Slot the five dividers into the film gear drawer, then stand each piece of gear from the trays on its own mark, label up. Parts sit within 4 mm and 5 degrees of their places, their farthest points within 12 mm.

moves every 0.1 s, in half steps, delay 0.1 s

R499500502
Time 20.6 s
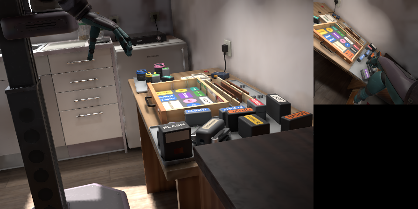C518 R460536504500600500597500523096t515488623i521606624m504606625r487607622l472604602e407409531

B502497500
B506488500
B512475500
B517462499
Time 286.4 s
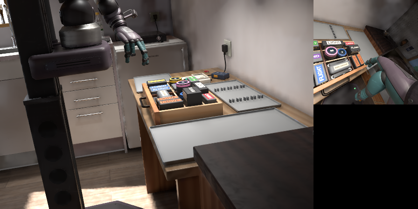C518 R476553563500600500568500427092t515493624i524600626m507600625r490540566l478539559e422422564

done
